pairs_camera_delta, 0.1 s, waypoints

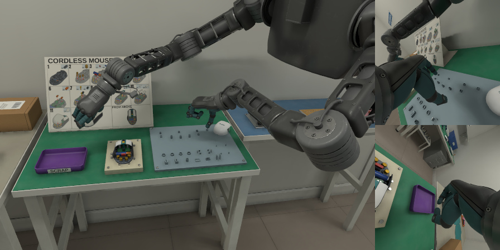R -355 -1 919, -56 64 52, -30 43 -85, 4, tips 17 33 106, 18 61 108, 6 44 74, -10 40 66. L 41 -19 1017, -24 71 66, 86 47 -19, 46, tips 15 -5 124, 15 -88 126, 7 -43 74, -10 -40 66. Base. Camera 587, 5 -86 -50

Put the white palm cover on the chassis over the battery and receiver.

R: position x=+1 y=+0 z=+0 rotation rx=-0.1 ry=+0.1 rz=+0.0 grip=+1 thumb thumb_x=+0 thumb_y=-1 thumb_z=+0 index index_x=+0 index_y=+1 index_z=+0 middle middle_x=+0 middle_y=+0 middle_z=+0 ring ring_x=+0 ring_y=+0 ring_z=+0 | L: position x=+89 y=-6 z=+74 rotation rx=-12.5 ry=+10.7 rz=-4.8 grip=-1 thumb thumb_x=+0 thumb_y=+0 thumb_z=+0 index index_x=+0 index_y=+0 index_z=+0 middle middle_x=+0 middle_y=+0 middle_z=+0 ring ring_x=+0 ring_y=+0 ring_z=+0 | base forward=-1 left=+0 turn_left=+0.0
